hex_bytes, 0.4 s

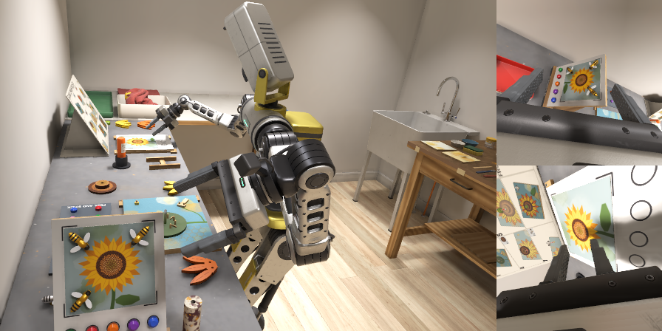R -396 583 1658, -70 67 -25, 63 74 22, 35. L -62 309 494, -86 51 -3, -27 -41 87, 110. Base. Camera 660, 5 39 92, 99 -12 0

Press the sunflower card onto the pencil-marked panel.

7F9719A99800800800FF3800800800800800800000800800800
